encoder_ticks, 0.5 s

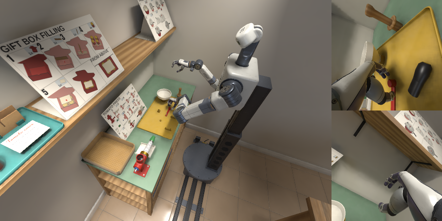R joints -3 15 9 132 13 -55 8, 535 -292 1137, 61 0 -79, 79 -5 61, 51, tips 15 14 124, 23 80 125, 6 80 125, -10 40 66, -21 39 60. L joints 45 6 -98 79 -2 -61 45, 482 -83 834, 36 31 -88, -64 76 0, 45, tips 15 -17 124, 24 -76 126, 6 -77 125, -10 -40 66, -21 -39 60. Torso joints 868. Base. Camera 197 961 1891, 21 -67 -72, -93 -36 6
2014,2217,2149,3545,2191,1424,2134,51,15,14,124,23,80,125,6,80,125,-10,40,66,-21,39,60,2558,2119,928,2951,2025,1357,2557,45,15,-17,124,24,-76,126,6,-77,125,-10,-40,66,-21,-39,60,868,0,0,2048

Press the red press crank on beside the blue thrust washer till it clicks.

2014,2217,2149,3545,2192,1424,2134,50,14,14,124,23,80,126,6,80,125,-10,40,66,-21,39,60,2556,2115,921,2929,2019,1374,2568,42,15,-20,124,24,-74,125,6,-74,125,-10,-41,66,-21,-38,60,868,0,0,2048
